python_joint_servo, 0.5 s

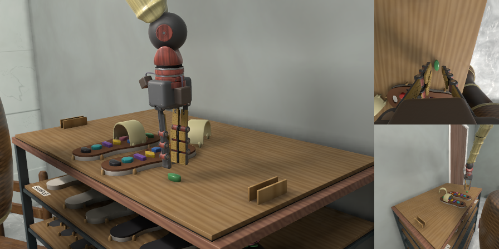R joints 55 28 38 80 0 33 33, 374 -486 68, 0 0 -100, -100 -3 0, 29. Torso joints 347. Base. Camera -279 -1153 369, 71 67 -24, 68 -73 -3
arm.servo_j([0.957, 0.485, 0.667, 1.401, 0.006, 0.581, 0.582])
arm.gripper.move(0.029)
torso.move(0.347)
base.move(0.000, 0.000, 0.000)

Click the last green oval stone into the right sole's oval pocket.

arm.servo_j([0.958, 0.526, 0.679, 1.381, 0.005, 0.549, 0.574])
arm.gripper.move(0.011)
